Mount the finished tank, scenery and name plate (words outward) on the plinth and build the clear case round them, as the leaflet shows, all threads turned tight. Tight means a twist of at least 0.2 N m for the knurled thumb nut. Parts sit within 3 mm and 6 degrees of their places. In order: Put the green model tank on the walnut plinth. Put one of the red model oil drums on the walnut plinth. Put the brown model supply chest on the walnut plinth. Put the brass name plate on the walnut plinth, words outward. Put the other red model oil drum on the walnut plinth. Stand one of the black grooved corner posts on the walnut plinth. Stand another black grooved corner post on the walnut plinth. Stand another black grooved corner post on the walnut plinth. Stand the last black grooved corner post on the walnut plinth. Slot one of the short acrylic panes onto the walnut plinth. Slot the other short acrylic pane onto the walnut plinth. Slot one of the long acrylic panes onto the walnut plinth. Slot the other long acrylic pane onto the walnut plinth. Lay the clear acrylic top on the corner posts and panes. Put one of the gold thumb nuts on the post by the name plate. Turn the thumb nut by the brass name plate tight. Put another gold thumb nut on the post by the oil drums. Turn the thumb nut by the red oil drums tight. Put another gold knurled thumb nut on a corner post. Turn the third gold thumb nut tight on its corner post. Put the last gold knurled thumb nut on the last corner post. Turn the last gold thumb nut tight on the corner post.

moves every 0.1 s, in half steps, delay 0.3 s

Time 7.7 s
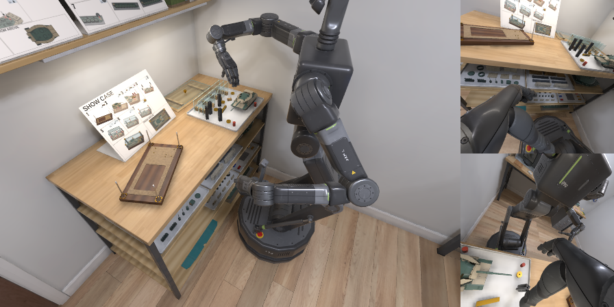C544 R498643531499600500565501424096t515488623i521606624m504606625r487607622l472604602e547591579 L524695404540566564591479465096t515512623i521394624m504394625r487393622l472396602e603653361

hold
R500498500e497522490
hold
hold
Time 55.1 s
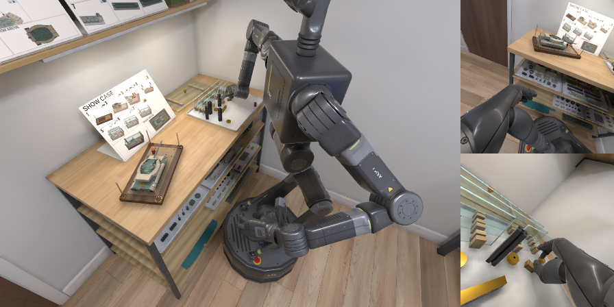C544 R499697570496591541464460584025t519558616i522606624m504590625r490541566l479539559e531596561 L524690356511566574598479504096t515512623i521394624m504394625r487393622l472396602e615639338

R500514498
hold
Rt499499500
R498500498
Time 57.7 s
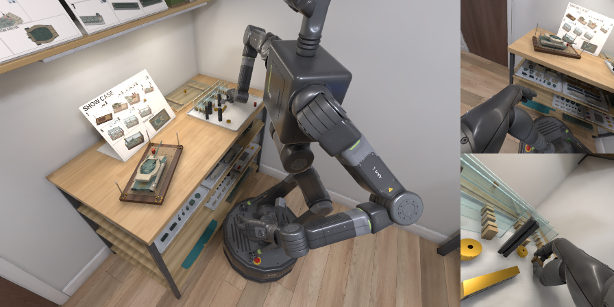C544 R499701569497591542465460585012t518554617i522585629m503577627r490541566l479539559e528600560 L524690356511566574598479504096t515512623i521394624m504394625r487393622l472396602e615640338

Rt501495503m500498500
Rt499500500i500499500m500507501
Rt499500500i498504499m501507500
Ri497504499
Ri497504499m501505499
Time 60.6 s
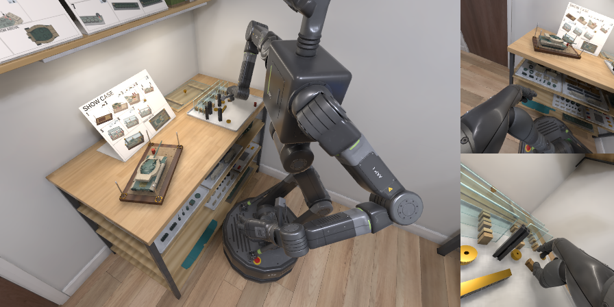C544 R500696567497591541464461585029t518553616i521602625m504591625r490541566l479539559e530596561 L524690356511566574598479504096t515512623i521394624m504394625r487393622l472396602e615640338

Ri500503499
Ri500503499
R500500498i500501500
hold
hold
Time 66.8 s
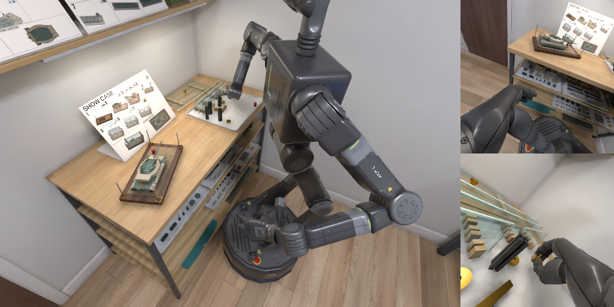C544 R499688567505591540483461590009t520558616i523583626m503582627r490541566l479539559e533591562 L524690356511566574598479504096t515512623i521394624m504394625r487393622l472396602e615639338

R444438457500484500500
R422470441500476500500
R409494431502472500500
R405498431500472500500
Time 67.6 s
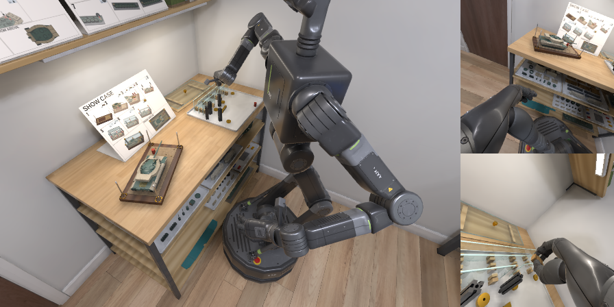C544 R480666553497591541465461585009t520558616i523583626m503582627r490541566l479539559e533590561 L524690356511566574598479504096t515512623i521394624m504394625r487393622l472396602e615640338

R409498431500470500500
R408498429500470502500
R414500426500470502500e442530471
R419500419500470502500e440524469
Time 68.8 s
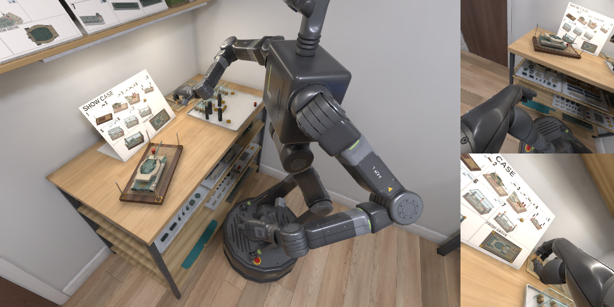C544 R435665503474591532423460550009t520558616i523583626m503582627r490541566l479539559e498612545 L524690356511566574598479504096t515512623i521394624m504394625r487393622l472396602e615639338

R496500388500472500500e455522443
R496500386498472500500e456520439
R496500388498472500500e458518437
R496500386498472500500e461518434
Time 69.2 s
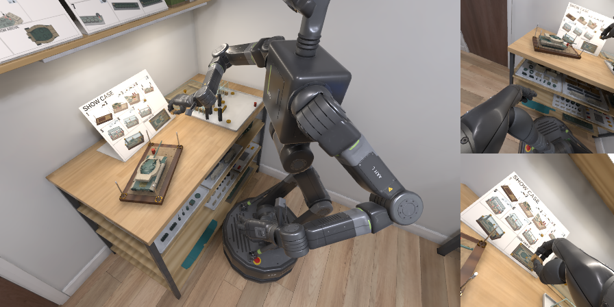C544 R434665480467591526415460534009t520558616i523583626m503582627r490541566l479539559e489617535 L524690356511566575598479504096t515512623i521394624m504394625r487393622l472396602e616639338

R496504390500472500500e465516434
R495512394500472500500e470516435
R496544422500480500500e486526449
R496578450498486500500e501538462
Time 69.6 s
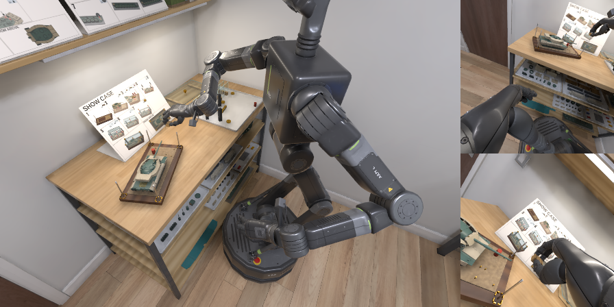C544 R433666457463591519410460517009t520558616i523583626m503582627r490541566l479539559e480621522 L524690356511566575598479504096t515512623i521394624m504394625r487393622l472396602e615639338

R492602481e513542476
R484606500e516540484
R479590511e515530490
R479566511e509520493
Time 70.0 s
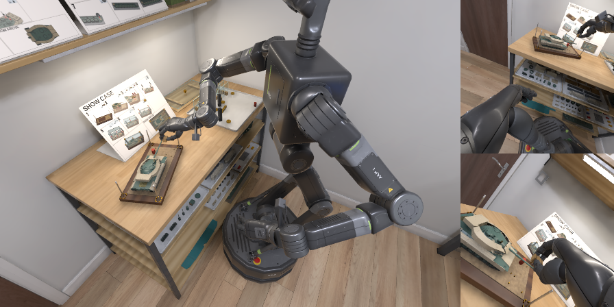C544 R432674440461591513408460503009t520558616i523583626m503582627r490541566l479539559e477626511 L524690356511566575598479504096t515512623i521394624m504394625r487393622l472396602e615639338

R485534506
hold
hold
hold
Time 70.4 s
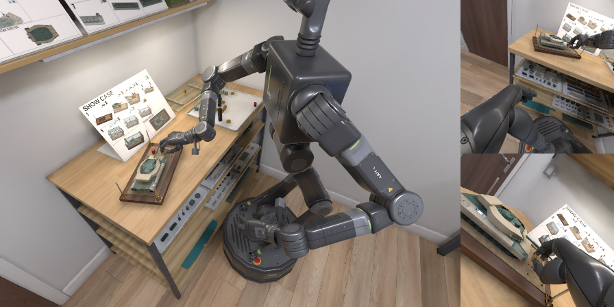C544 R429691440460591512409460502009t520558616i523583626m503582627r490541566l479539559e479632508 L524690356511566575598479504096t515512623i521394624m504394625r487393622l472396602e615639338

hold
hold
R499500504
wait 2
R498500502
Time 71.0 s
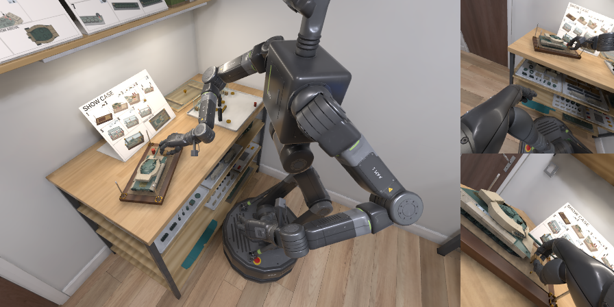C544 R428693440460591512409460503009t520558616i523583626m503582627r490541566l479539559e479633508 L524690356511566575598479504096t515512623i521394624m504394625r487393622l472396602e615639338

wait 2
R496504501504498501500
R494506501506498503500
R494504499
hold
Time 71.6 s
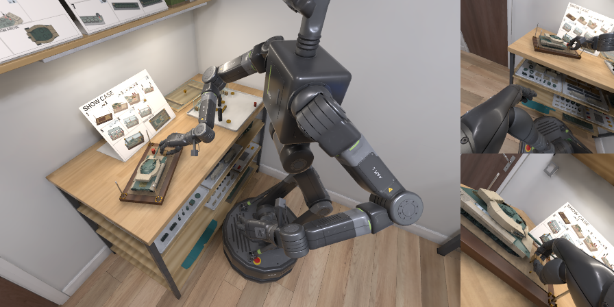C544 R428693441460591512409460502009t520558616i523583626m503582627r490541566l479539559e479633508 L524690356511566575598479504096t515512623i521394624m504394625r487393622l472396602e615639338

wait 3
R498504502500498500500
R498508502
R500510502
R500508500
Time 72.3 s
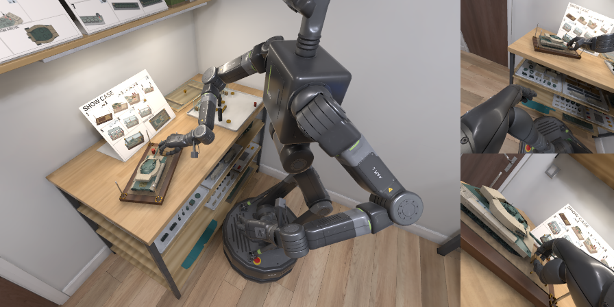C544 R427694440459590514409458500009t520558616i523583626m503582627r490541566l479539559e479633507 L524690356511566575598479504096t515512623i521394624m504394625r487393622l472396602e615639338

R498510500
R498500500
R498496502
R498496502
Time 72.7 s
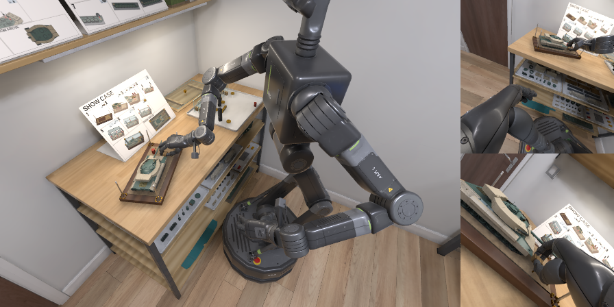C544 R428695440458590514409458500009t519558616i523583626m503582627r490541566l479539559e479634507 L524690356511566575598479504096t515512623i521394624m504394625r487393622l472396602e615639338

hold
hold
hold
hold
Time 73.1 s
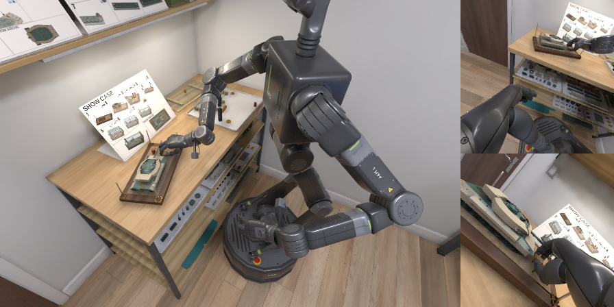C544 R427695440459590514409458500009t519559615i523584626m503582627r490541566l479539559e480634507 L524690356511566575598479504096t515512623i521394624m504394625r487393622l472396602e615639338

R498502500
R498502498
R500504500
R502504502
hold
R501504504
R499504504
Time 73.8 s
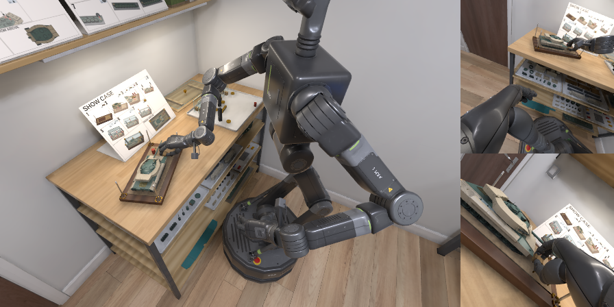C544 R427696440459590514409458500009t519559615i523584626m503582627r490541566l479539559e480634507 L524690356511566575598479504096t515512623i521394624m504394625r487393622l472396602e615639338

R497504504
hold
R495504505
R494502503t499498502
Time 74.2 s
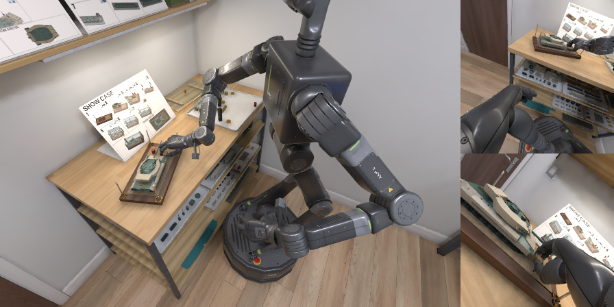C544 R428696440458590514409458500009t519559615i523584626m503582627r490541566l479539559e480634507 L524690356511566575598479504096t515512623i521394624m504394625r487393622l472396602e615639338

R494502501t499496503
R498504498t499496503
Rt500499502
R500504500t500503500
R500502502t501506497
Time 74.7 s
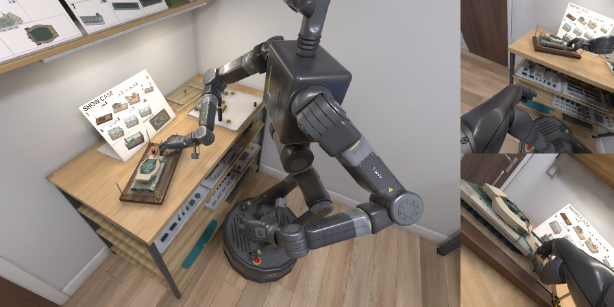C544 R427696440458590514409458500010t519557617i523583626m503581627r490541566l479539559e480634507 L524690356511566575598479504096t515512623i521394624m504394625r487393622l472396602e615639338

hold
hold
hold
R498492502
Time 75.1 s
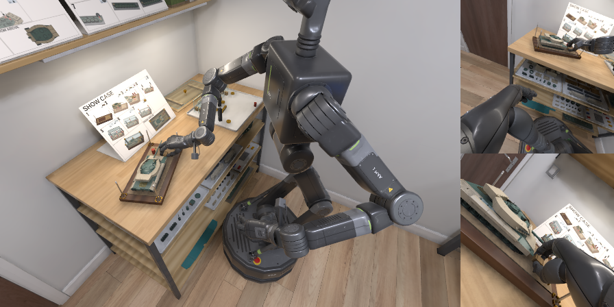C544 R427696440458590514409458500010t518555619i523582626m503580627r490541566l479539559e480634507 L524690356511566575598479504096t515512623i521394624m504394625r487393622l472396602e615639338

R498486502
R498486502
hold
R498498500
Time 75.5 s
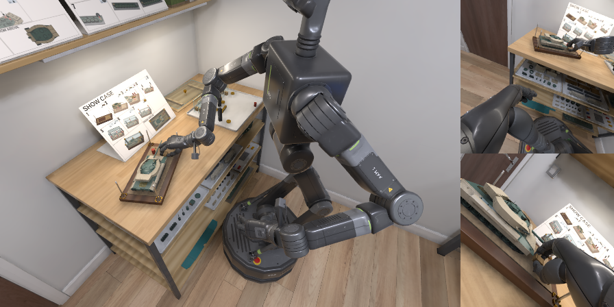C544 R428696440459590514409458500010t519556618i523582626m503580627r490541566l479539559e480634507 L524690356511566575598479504096t515512623i521394624m504394625r487393622l472396602e615639338

hold
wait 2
R500500500497496494500
R500500500495492489500
R500500502
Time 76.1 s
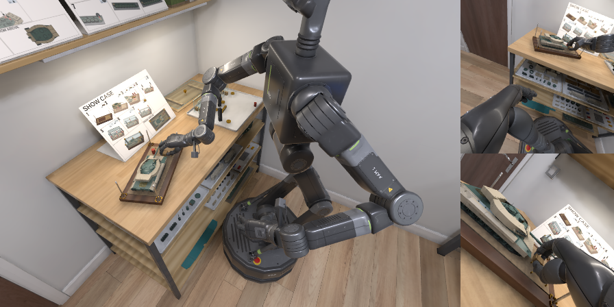C544 R427694440459590514409458500010t519556618i523582626m503580627r490541566l479539559e480633508 L524690356511566575598479504096t515512623i521394624m504394625r487393622l472396602e615639338

hold
hold
hold
R498500500
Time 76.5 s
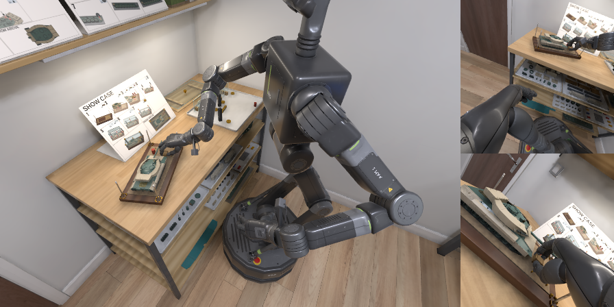C544 R428694440463592511407463497010t519556618i523582626m503580627r490541566l479539559e480632510 L524690356511566575598479504096t515512623i521394624m504394625r487393622l472396602e615639338

R498504500
R498508500
R498510500500498500500
R498508500
R498508500
R500508502
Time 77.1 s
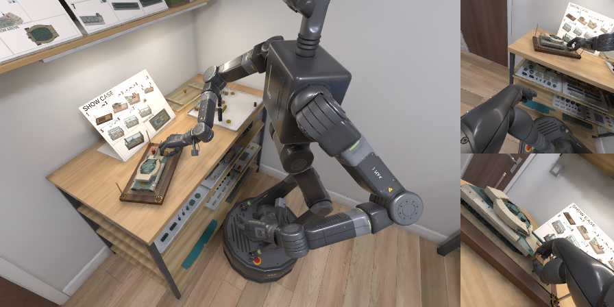C544 R428696440463592511407463497010t519556618i523582626m503580627r490541566l479539559e480633509 L524690356511566575598479504096t515512623i521394624m504394625r487393622l472396602e615639338

R498498502
R498498502
hold
hold
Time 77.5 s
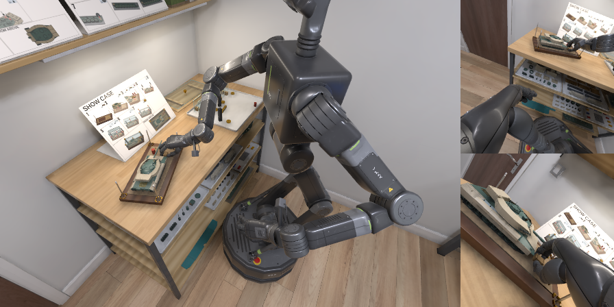C544 R428696440462592510408462497010t519556617i523582626m503580627r490541566l479539559e480633509 L524690356511566575598479504096t515512623i521394624m504394625r487393622l472396602e615639338

hold
hold
R500500500
R500502498
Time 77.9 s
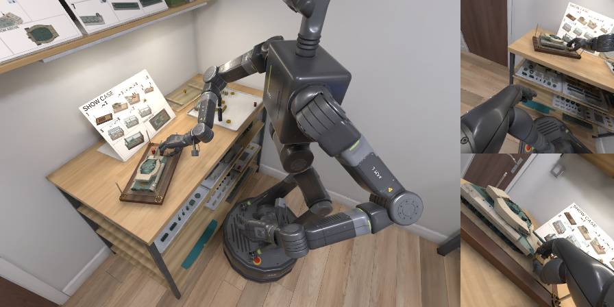C544 R428696440462592510407463497010t519556618i523582626m503580627r490541566l479539559e480633510 L524690356511566575598479504096t515512623i521394624m504394625r487393622l472396602e615639338

hold
R500504500
hold
R500504502500500498500
R501502504
R499502504
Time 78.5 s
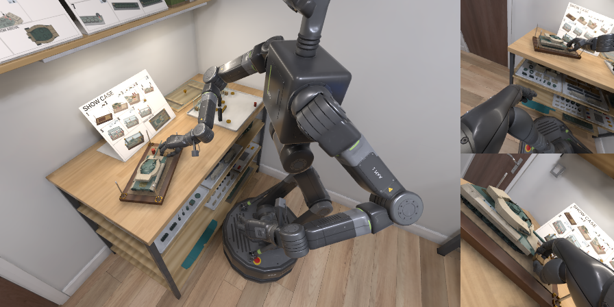C544 R428696440462592510407462497010t519556618i523582626m503580627r490541566l479539559e480633509 L524690356511566575598479504096t515512623i521394624m504394625r487393622l472396602e615639338

R497504504
R494504503
hold
R496502501
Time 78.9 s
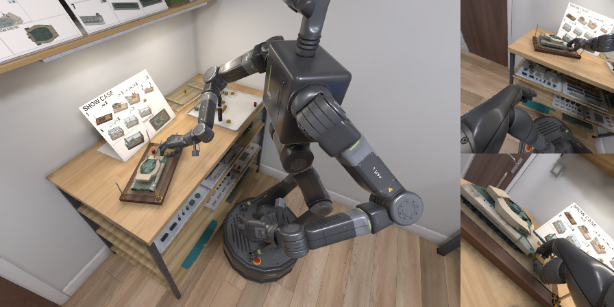C544 R428696440463592510407463497010t519556617i523583626m503580627r490541566l479539559e480633510 L524690356511566575598479504096t515512623i521394624m504394625r487393622l472396602e615639338

hold
R498504498
hold
R498502502
hold
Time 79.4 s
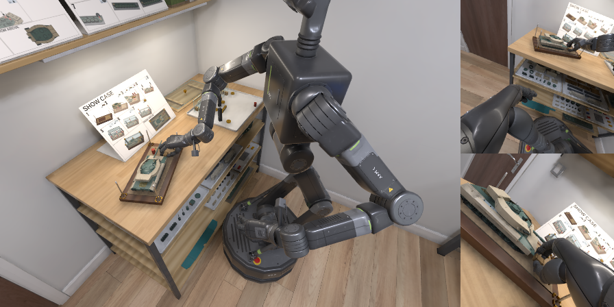C544 R428696440463592510407463497010t519556617i523582626m503580627r490541566l479539559e480633509 L524690356511566575598479504096t515512623i521394624m504394625r487393622l472396602e615639338

hold
hold
R498496502
R498492502
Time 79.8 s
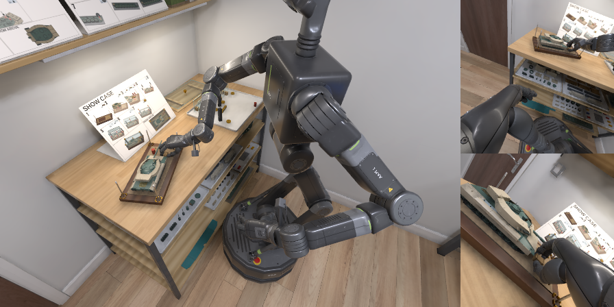C544 R428696440463592510407463497010t519556617i523583626m503580627r490541566l479539559e480633509 L524690356511566575598479504096t515512623i521394624m504394625r487393622l472396602e615639338

R498492502
hold
hold
hold
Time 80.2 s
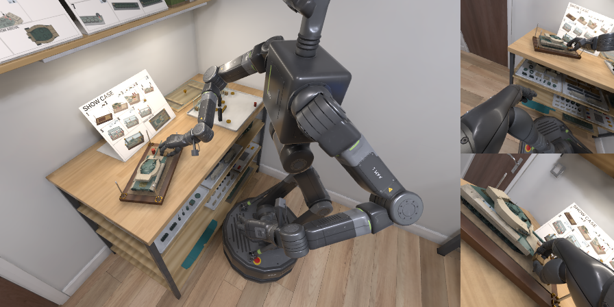C544 R428695440463592510407463497010t519556618i523582626m503580627r490541566l479539559e480633510 L524690356511566575598479504096t515512623i521394624m504394625r487393622l472396602e615639338

R501500504494498501500
R501498506490498501500
R503500506492498499500
hold
hold
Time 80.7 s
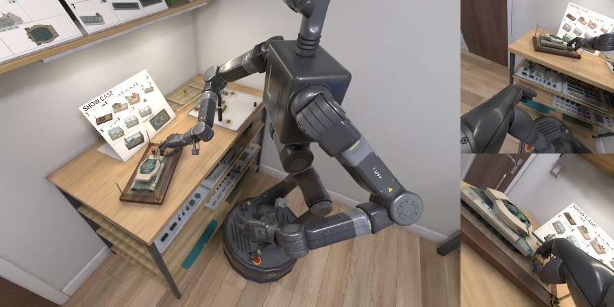C544 R428695440463592508407463497010t519556618i523582626m503580627r490541566l479539559e480633511 L524690356511566575598479504096t515512623i521394624m504394625r487393622l472396602e615639338

hold
R496498501
R496498501500500502500
hold
hold
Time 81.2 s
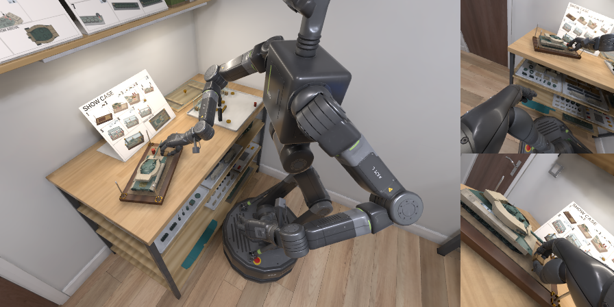C544 R429695440463593506407463497010t519556618i523582626m503580627r490541566l479539559e481633512 L524690356511566575598479504096t515512623i521394624m504394625r487393622l472396602e615639338

hold
R500502500
R500506500
R500508500
R498508500
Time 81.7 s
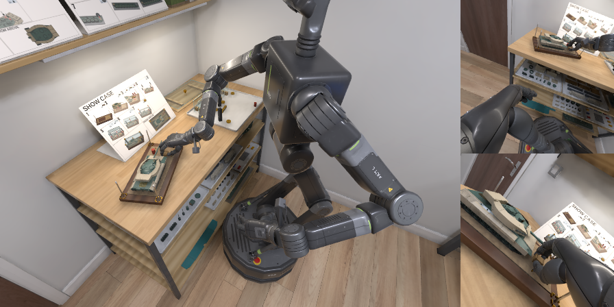C544 R428695440462592506407462497010t519556618i523582626m503580627r490541566l479539559e481633512 L524690356511566575598479504096t515512623i521394624m504394625r487393622l472396602e615639338

R498508500
R498500500
hold
Rt500502498
